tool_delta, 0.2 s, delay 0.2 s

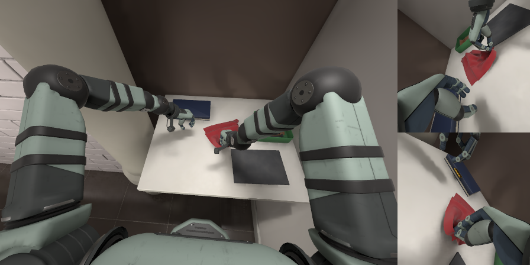R 119 625 376, -1 100 -1, -17 1 99, 0, tips 14 35 104, 20 40 105, 5 37 104, -8 36 47. L -55 573 445, 0 100 0, -86 0 -50, 26, tips 13 -20 104, 20 -59 106, 5 -58 106, -8 -33 56. Base. Head 5 54. Camera 670, 0 81 58, 100 0 0

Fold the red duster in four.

R511490500t503529483i495485492m497487491r500499501 L499470514500500514499t500500500i500500499m500500500r500500500 B500500500
